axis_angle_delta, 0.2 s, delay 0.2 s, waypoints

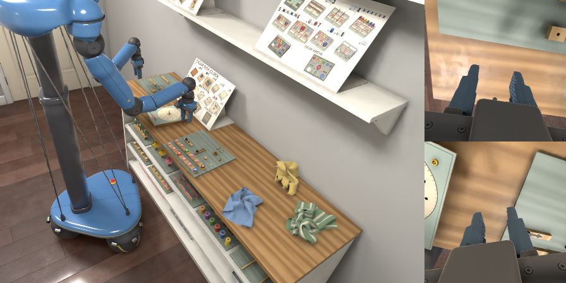R 529 -75 886, -1 0 -100, 71 -71 -1, 33. L 336 473 904, 6 4 -100, 25 -97 -3, 44. Base. Camera 117 -1449 1862, 31 73 -61, 94 -32 10

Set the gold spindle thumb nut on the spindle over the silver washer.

right position: 3.7 -8.9 0.0; rotation: -0.37 -0.80 0.47 0.5
left position: 0.1 -0.1 0.0
base: 0.0 0.0 0.0
